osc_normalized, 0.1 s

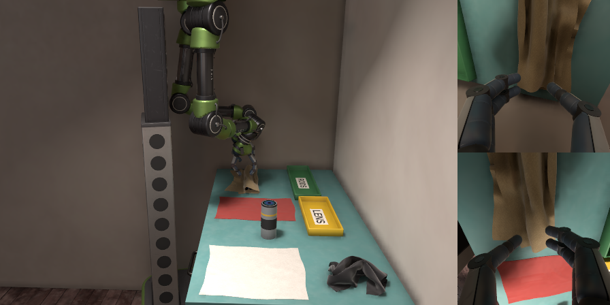R 281 0 882, 13 -3 -99, 96 -23 14, 37, tips 0 -27 145, 12 27 146, -12 27 146. L 329 195 891, 24 -6 -97, -94 25 -24, 42, tips 0 30 145, 12 -29 146, -12 -29 147. Base. Camera -136 -1674 1491, 19 94 -28, 98 -20 -1

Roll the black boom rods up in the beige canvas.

[-0.015, -0.059, -0.017, 0.001, 0.000, -0.005, 0.37, 0.000, 0.000, 0.000, 0.000, 0.000, 0.000, 0.000, 0.000, 0.000, 0.000, 0.000, 0.000, 0.000, 0.000, 0.000, 0.34, 0.000, 0.000, 0.000, 0.000, 0.000, 0.000, 0.000, 0.000, 0.000, 0.000, 0.000, 0.000]
